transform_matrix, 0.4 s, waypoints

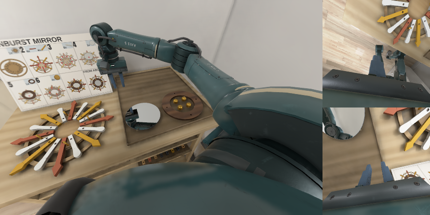R 575 -155 888, 0 1 -100, 31 95 1, 28. L 328 246 975, -2 -1 -100, -3 -100 1, 0. Base. Head -37 46. Camera 93 -50 1188, 56 -42 -72, -61 -80 0
right matrix: -0.951 0.308 0.004 0.575 0.308 0.951 0.009 -0.155 -0.001 0.010 -1.000 0.888; gripper: 0.028
left matrix: 1.000 -0.025 -0.016 0.328 -0.026 -1.000 -0.011 0.246 -0.016 0.011 -1.000 0.975; gripper: 0.000
base: 0.000 0.000 0.000
head: -0.650 0.799

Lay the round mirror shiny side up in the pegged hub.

right matrix: -0.952 0.307 0.004 0.575 0.307 0.952 0.006 -0.155 -0.002 0.007 -1.000 0.888
left matrix: 1.000 -0.025 -0.015 0.328 -0.026 -1.000 -0.013 0.247 -0.015 0.013 -1.000 0.975
base: -0.002 -0.001 -0.021
